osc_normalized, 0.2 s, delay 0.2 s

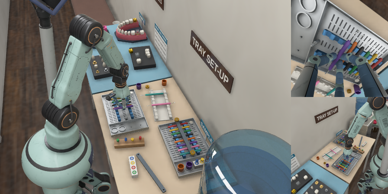R 251 232 51, 1 0 -100, -11 99 0, 11, tips 0 -17 147, 10 6 146, -10 6 147. Base. Camera 212 -934 1168, 10 73 -67, 99 -16 -2

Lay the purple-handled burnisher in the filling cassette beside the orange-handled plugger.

[-0.002, -0.003, -0.002, 0.000, 0.000, 0.000, 0.99, 0.000, 0.000, 0.000, 0.000, 0.000, 0.000, 0.000, 0.000, 0.000, 0.000, 0.000, 0.000]
